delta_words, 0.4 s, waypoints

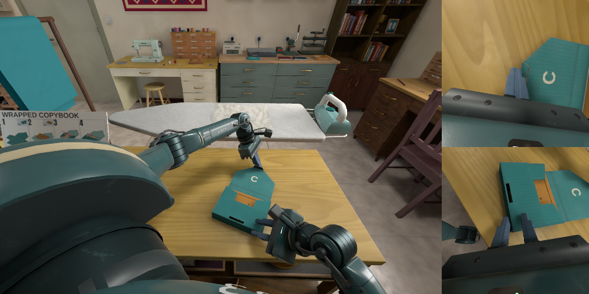R 108 500 259, -49 70 52, 42 -34 85, 23. L 156 521 535, 41 88 -23, -49 0 -87, 0. Base. Head 44 38. Camera 539, 0 62 78, 100 0 0

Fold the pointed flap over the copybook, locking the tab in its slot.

R right 2 down 12 near 1 tipnear 2 tipright 1 close 3 L left 4 up 10 near 4 tipnear 3 ccw 8 tipright 6 B500500500
